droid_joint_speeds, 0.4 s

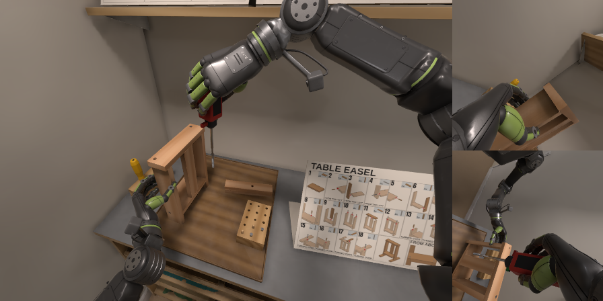R joints 114 44 -83 94 130 -64 -79, 484 -70 469, 57 31 -76, -49 87 -1, 36, tips 12 20 124, 23 70 125, 3 72 125, -15 71 122, -29 68 109. L joints 11 22 -43 119 130 54 -25, 517 81 226, 80 -59 1, -59 -80 -1, 53, tips 15 -12 124, 20 -80 125, 4 -81 125, -13 -81 122, -27 -76 109. Torso joints 455. Base. Head -13 38. Camera 107 -20 637, 77 -17 -61, -22 -98 0

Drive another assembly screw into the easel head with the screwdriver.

[0.18, -0.67, 0.00, -0.64, 0.01, -0.07, 0.13, 0.78, 0.000, 0.000, 0.000, 0.000, 0.000, 0.000, 0.000, 0.000, 0.000, 0.000, 0.000, 0.000, 0.007, 0.000, 0.000, 0.00, 0.00, 0.00, 0.00, 0.00, 0.00, 0.00, 0.60, 0.000, 0.000, 0.000, 0.000, 0.000, 0.000, 0.000, 0.000, 0.000, 0.000, 0.000, 0.000, 0.000, 0.000, 0.000, -0.001, 0.000, 0.000, 0.000, 0.00, 0.00]
